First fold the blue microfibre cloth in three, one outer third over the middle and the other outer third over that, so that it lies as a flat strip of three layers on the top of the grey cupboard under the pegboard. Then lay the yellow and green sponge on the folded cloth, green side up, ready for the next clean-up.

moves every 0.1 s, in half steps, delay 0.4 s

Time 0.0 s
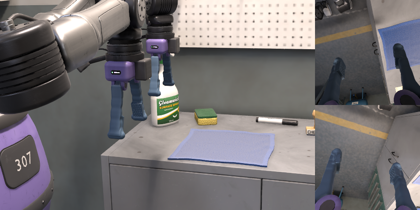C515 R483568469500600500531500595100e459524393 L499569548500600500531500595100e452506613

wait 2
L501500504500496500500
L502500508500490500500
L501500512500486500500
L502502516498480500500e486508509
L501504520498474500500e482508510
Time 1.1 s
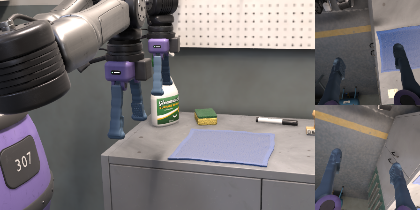C515 R483568468500600500531500595100e459524393 L499570552500600499515501599100e449508615

L498512527497456503500e481532517
L500516525497454505500e483532516
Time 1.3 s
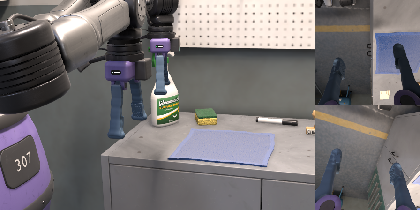C515 R483568468500600500531500595100e459524393 L500570555500600498502502600100e448510617

L498518519495452505500e487532513
L498520517496450507500e489536513
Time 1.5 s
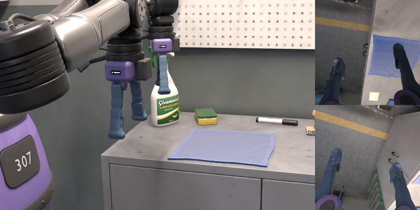C515 R483568468500600500531500595100e459524393 L499571558500600496486504599100e445513619

L497520513496452509500e494540512
L498522509496452509500e498540509
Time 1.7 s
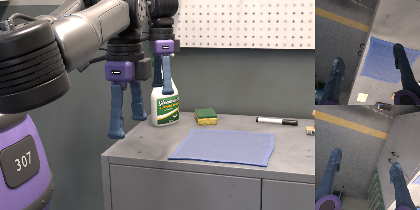C515 R483568468500600500531500595100e459524393 L499573561499600494468505595100e443517620

L501522504496454509500e500540508
L500522500498456511500e507538504
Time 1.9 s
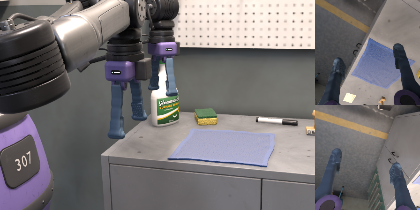C515 R483568468500600500531500595100e459524393 L499575562498600492450506587100e442521622

L501522496498458511500e513536501
L503522493500458510500e513532501
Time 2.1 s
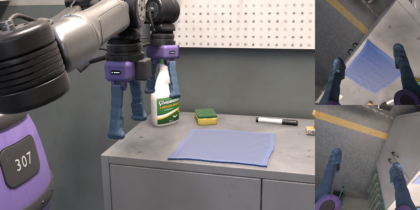C515 R483568469500600500531500595100e459524393 L499577564496599489435506576100e441525623

L502520491502460510500e515528501
L502518489502464510500e518526498
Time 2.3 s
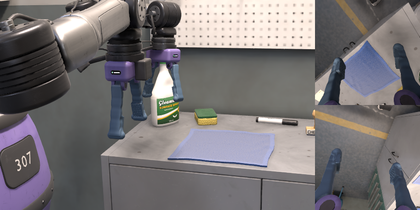C515 R483568469500600500531500595100e459524393 L499580564494599487423503563100e442529623

L506514488502466510500e520520497
L506514490504470509500e520516497
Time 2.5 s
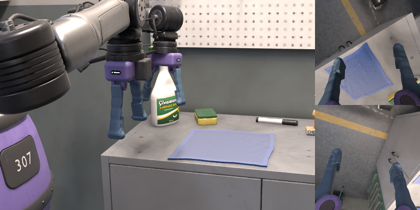C515 R483568468500600500531500595100e459524393 L499582563492599486413500550100e443533623

L504512491506472507500e520512497
L504508491505474505500e518510496
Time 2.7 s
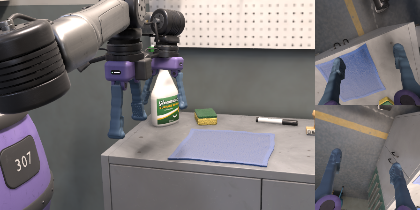C515 R483568468500600500531500595100e459524393 L499584562490598485407497537100e445536623

L504506491505478505500
L503506495507480504500
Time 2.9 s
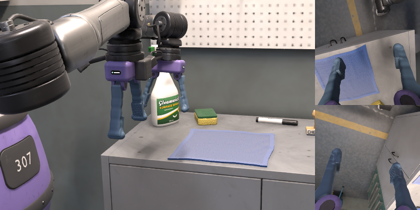C515 R483568468500600500531500595100e459524393 L500586561489598486404493526100e448537623

L503504497507484503500
L503504495505488503500
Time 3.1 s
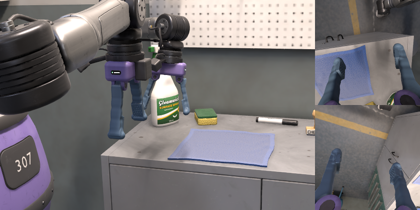C515 R483568468500600500531500595100e459524393 L501587559488598487402490515100e449539622

L503502495502490501500
L501502498502494501500
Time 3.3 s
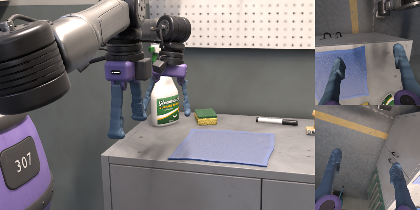C515 R483568468500600500531500595100e459524393 L501588559487598488401488507100e451539621

hold
L500500500500498500500
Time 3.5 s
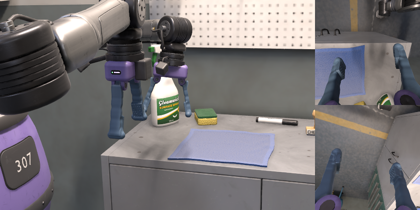C515 R483568468500600500531500595100e459524393 L501588558487599490401487502100e452540621

hold
hold
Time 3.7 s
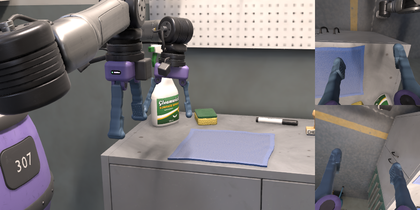C515 R483568468500600500531500595100e459524393 L501588558486599490401486499100e453540621

L500502500500490498500
L502504501497478497494
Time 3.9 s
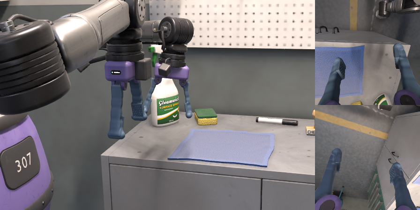C515 R483568468500600500531500595100e459524393 L502588558486599490401486499100e453540621

L503508503495460495500
L503510505492442494492
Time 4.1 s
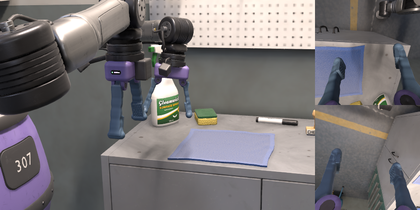C515 R483568469500600500531500595100e459524393 L501588558487599490401486498100e453540621

L505512505489432490500
L505512505489428490496
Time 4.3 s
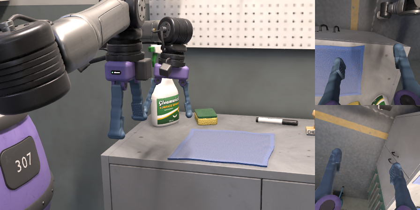C515 R483568468500600500531500595100e459524393 L502589558489599488401487490097e451539621

L506512507489428490500
L506514507489428490495
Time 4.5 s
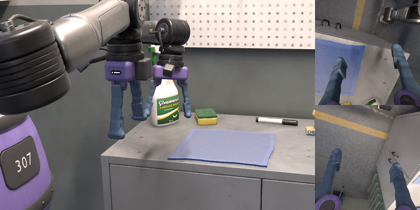C515 R483568469500600500531500595100e459524393 L502590559494598484405489470089e447538623

L504514507490428492500e460490505
L506512507490426492495
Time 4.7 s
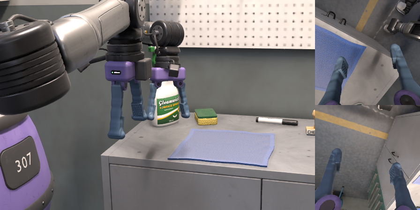C515 R483568468500600500531500595100e459524393 L503591559503598479417491445085e441536624

L506512509491426490500
L504512509493428489495
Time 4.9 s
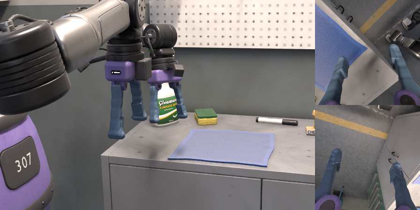C515 R483568468500600500531500595100e459524393 L503593560513597478435491425080e436533625

L504512509497428488500
L505512511504426489495
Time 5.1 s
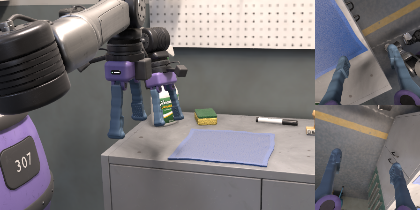C515 R483568469500600500531500595100e459524393 L504594561522595479458490410075e433533625

L505514511506426490500
L505512511508426490496
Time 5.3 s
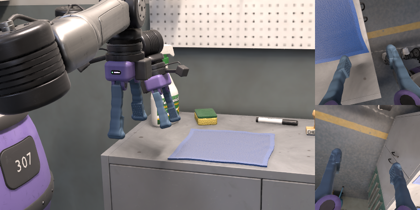C515 R483568468500600500531500595100e459524393 L504596562531594484484489402070e430531626

L503512512508426490500
L503512512507426488495
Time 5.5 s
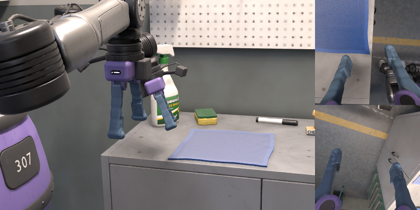C515 R483568468500600500531500595100e459524393 L505597563538592495511490401065e432531625

L501512512507426488500
L501512512510426489495
